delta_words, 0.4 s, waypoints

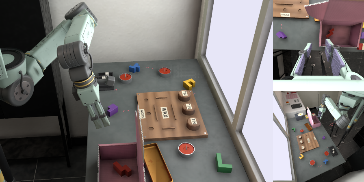R -111 718 788, 26 96 2, 12 -1 -99, 42. Base. Camera 1672, 0 61 79, 100 0 0

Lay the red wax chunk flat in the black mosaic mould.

R right 22 down 38 near 28 tipnear 1 cw 26 tipright 1 B500500500
